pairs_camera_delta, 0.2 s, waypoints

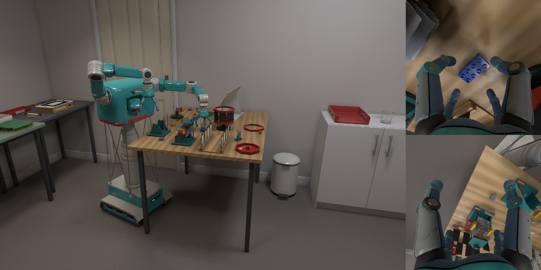R -346 -174 1769, 0 94 34, 53 -29 79, 126, tips 0 -73 123, 72 0 123, 0 72 123, -72 0 123. L 3 -73 2151, 0 94 35, 22 -34 91, 81, tips 0 48 123, 48 0 123, 0 -47 123, -47 0 123. Base. Camera 714, 0 -94 -34

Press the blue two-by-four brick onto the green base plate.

R: position x=+0 y=+0 z=+0 thumb thumb_x=+0 thumb_y=+0 thumb_z=+0 index index_x=+0 index_y=+0 index_z=+0 middle middle_x=+0 middle_y=+0 middle_z=+0 ring ring_x=+0 ring_y=+0 ring_z=+0 | L: position x=+0 y=+0 z=+0 rotation rx=+0.0 ry=+0.2 rz=+0.1 grip=+1 thumb thumb_x=+0 thumb_y=+0 thumb_z=+0 index index_x=+0 index_y=+0 index_z=+0 middle middle_x=+0 middle_y=+0 middle_z=+0 ring ring_x=+0 ring_y=+0 ring_z=+0 | base forward=+0 left=+0 turn_left=+0.0
